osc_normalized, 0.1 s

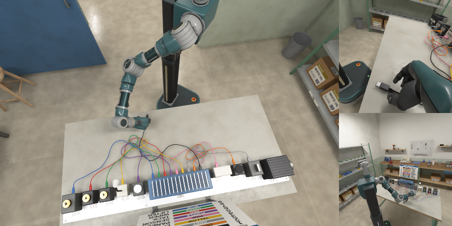R -10 -496 39, -16 37 -91, 91 41 1, 15, tips 15 26 124, 15 68 125, 6 44 74, -10 40 66, -21 39 59. Base. Camera 330 -775 1142, -19 34 -92, 86 51 1

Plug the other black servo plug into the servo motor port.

[0.000, 0.000, 0.000, 0.000, 0.000, 0.000, 0.70, 0.000, 0.000, 0.000, 0.000, 0.000, 0.000, 0.000, 0.000, 0.000, 0.000, 0.000, 0.000, 0.000, 0.000, 0.000, 0.000, 0.000, 0.000]
